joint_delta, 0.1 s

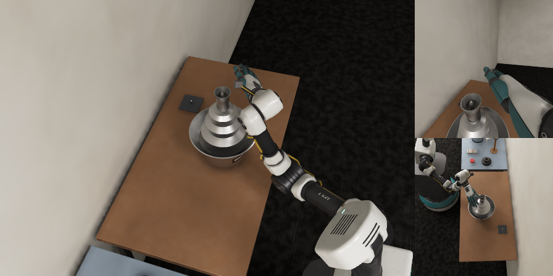R joints 72 28 100 -12 -105 69, 599 -489 354, 67 -6 -74, 11 -98 18, 29, tips 55 104 74, 27 144 97, 4 153 102, -18 145 97, -40 123 85. Torso joints 157. Base. Camera 249 438 1397, 27 -55 -79, -92 -39 -4

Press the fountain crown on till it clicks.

R524455430431536399501t500500500i500500500m500500500r500500500l500500500 B500500500
